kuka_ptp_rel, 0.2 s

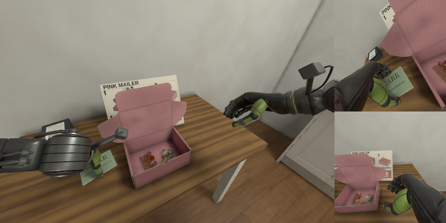R joints 100 103 -72 129 108 -58 50, 360 -303 1086, 14 62 -77, 99 -15 6, 34, tips 15 22 125, 21 71 126, 4 72 125, -12 72 122, -27 74 109. L joints 113 39 -105 136 67 -96 118, 394 147 951, 4 1 -100, -92 -39 -4, 70, tips 15 -4 125, 21 -89 125, 4 -89 126, -13 -87 122, -27 -85 110. Torso joints 347. Base. Camera 105 -22 1333, 79 -20 -58, -25 -97 0

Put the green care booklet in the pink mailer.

R: PTP_REL {A1 0.05, A2 0.00, A3 0.10, A4 0.04, A5 0.03, A6 -0.10, A7 0.07}
L: PTP_REL {A1 -0.61, A2 -9.89, A3 0.84, A4 -6.08, A5 2.35, A6 -0.94, A7 4.40}
L: GRIP(54.9)
